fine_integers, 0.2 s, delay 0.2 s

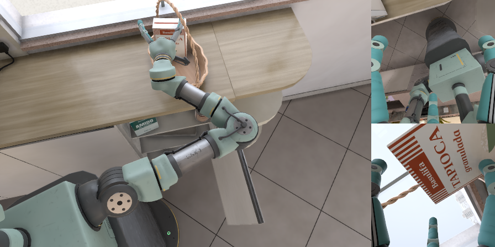R 505 -563 1249, 89 -39 -23, 24 84 -49, 142, tips 0 -83 146, 71 41 146, -72 42 146. L 314 -19 1572, 0 0 -100, 0 -100 0, 142, tips 0 82 147, 71 -41 147, -71 -41 147. Camera -118 -344 1956, 35 -16 -92, -47 -88 -2
50494,-56331,124856,-1004,18531,-6627,14210,0,-8309,14587,7131,4118,14603,-7216,4169,14637,31363,-1944,157210,-31412,-7,10,14210,0,8201,14656,7110,-4104,14653,-7111,-4101,14653

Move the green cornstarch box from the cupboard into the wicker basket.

49018,-49403,126405,-3198,18743,-4871,14210,0,-8283,14598,7169,4128,14588,-7213,4155,14644,31392,-1935,157204,-31425,-8,-5,14210,0,8201,14657,7110,-4104,14653,-7111,-4101,14653
